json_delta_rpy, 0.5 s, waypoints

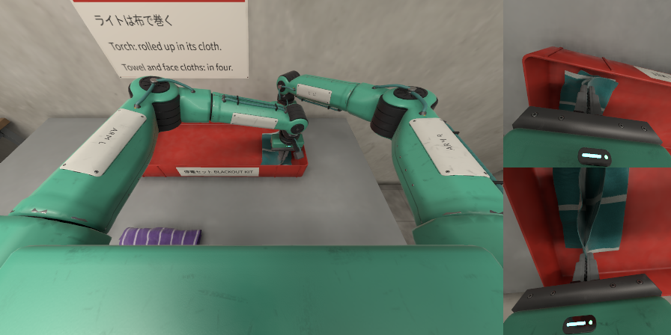R 752 -138 77, -1 2 -100, -10 100 2, 3. L 562 -127 76, 8 3 -100, -4 100 2, 3. Base. Head 0 55. Camera 129 -1 625, 57 0 -82, 0 -100 0

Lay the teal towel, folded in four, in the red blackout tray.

{"right": {"position": {"x": -1.9, "y": -30.3, "z": -36.6}, "rotation": {"roll": 0.7, "pitch": 0.1, "yaw": 3.8}, "grip": 0.04}, "left": {"position": {"x": 0.3, "y": -26.2, "z": -34.6}, "rotation": {"roll": 0.7, "pitch": 0.2, "yaw": 0.9}}, "base": {"forward": 0.7, "left": 0.7, "turn_left": 0.0}}
